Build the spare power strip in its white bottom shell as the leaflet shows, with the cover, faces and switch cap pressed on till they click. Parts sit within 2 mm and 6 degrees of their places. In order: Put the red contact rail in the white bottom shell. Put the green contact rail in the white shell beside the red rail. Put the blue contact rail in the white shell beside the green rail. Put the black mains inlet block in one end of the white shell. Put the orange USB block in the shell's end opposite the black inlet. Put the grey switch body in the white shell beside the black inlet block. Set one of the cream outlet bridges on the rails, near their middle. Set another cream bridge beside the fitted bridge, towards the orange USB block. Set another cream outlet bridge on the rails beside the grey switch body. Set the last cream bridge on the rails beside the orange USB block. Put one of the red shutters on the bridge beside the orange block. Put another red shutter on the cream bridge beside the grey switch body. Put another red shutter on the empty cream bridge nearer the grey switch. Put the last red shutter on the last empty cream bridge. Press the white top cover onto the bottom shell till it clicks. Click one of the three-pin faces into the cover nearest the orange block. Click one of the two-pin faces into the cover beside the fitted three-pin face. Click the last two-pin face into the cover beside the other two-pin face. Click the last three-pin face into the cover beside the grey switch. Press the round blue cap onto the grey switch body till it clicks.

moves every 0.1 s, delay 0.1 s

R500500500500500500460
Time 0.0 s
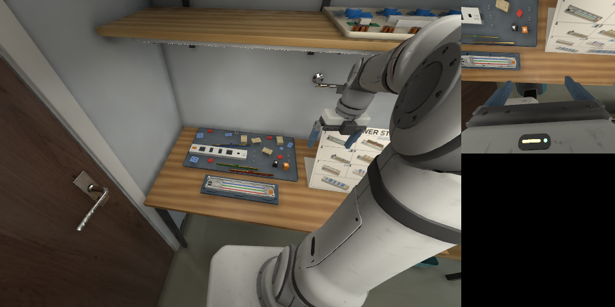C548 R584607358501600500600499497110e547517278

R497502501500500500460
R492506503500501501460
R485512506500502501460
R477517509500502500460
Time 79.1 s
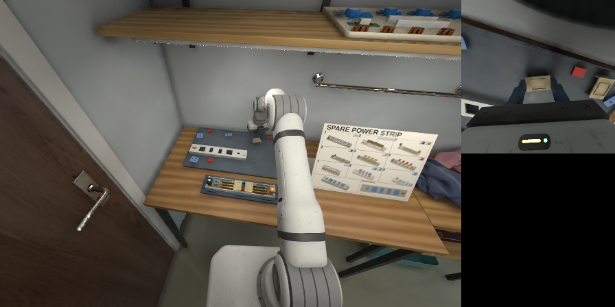C548 R540678440500600500598500522050e541575359

hold
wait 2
R500492500
R500482500
R499469499500499500500
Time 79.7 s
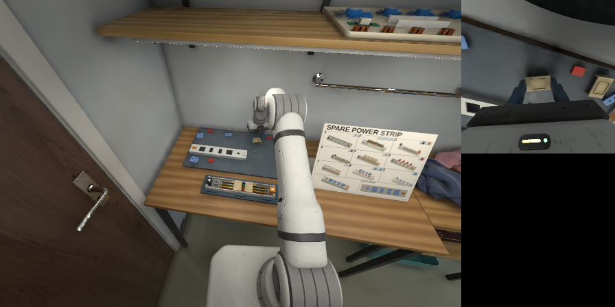C548 R540677440500600500598500522050e541574358

R498463496500498500500
R492465486500494500500
R486472474499489500500
R480482464499484500500
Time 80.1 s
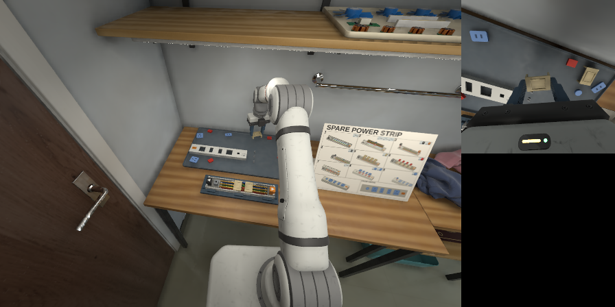C548 R538663436500600500596500527050e540565354

R477491459500481500500
R476498456500480500500
R476499455499480500500
R476500455499480500500
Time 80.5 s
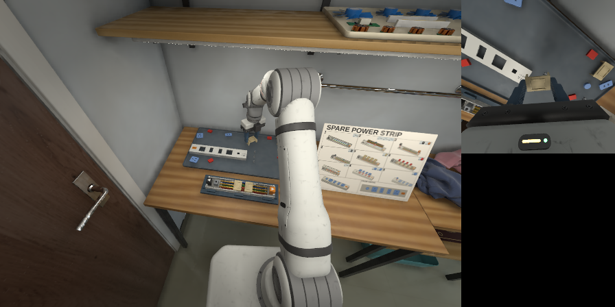C548 R529660420500600500585500552050e536551343

R476500455500480500500
R476499455500480500500
R476499455499480500500
R476500456499480500500
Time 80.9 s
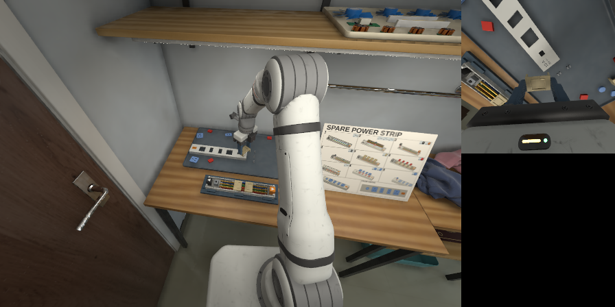C548 R519660401501600501567499574050e531541333

R476500456499480501500
R476499455499480501500
R476500455500480500500
R476501456500480500500
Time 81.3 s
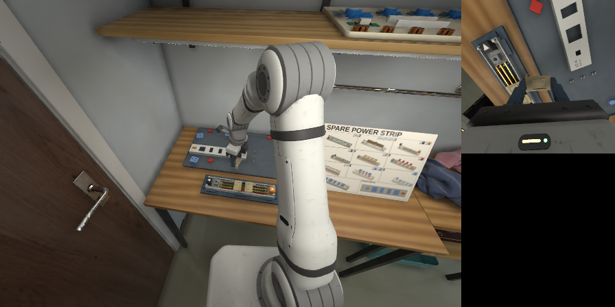C548 R509660383500600500543500590050e527534323

R478503459500481500500
R482511466499485500500
R487520475499489500500
R492522487499494501500
